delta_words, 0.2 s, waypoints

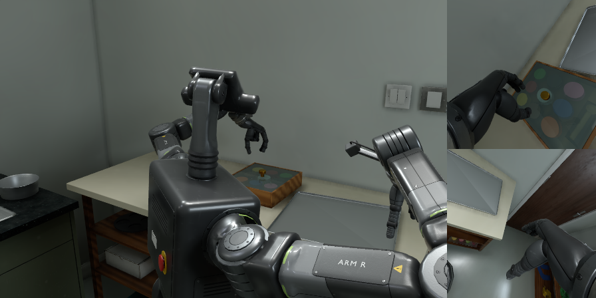R 382 415 784, 0 100 0, 75 0 66, 96, tips 15 -12 123, 21 106 124, 4 106 125, -13 107 122, -28 104 102. L 123 484 1554, 1 100 -4, -88 -1 -48, 46, tips 15 -16 125, 23 -77 126, 6 -78 126, -10 -41 65, -22 -40 59. Base. Camera 646, 0 29 96, 100 1 0

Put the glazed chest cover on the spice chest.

R right 0 cw 1 L left 32 up 20 away 39 tipaway 1 ccw 6t500500500i500500500m500499500r500500500l501501501 B499500500
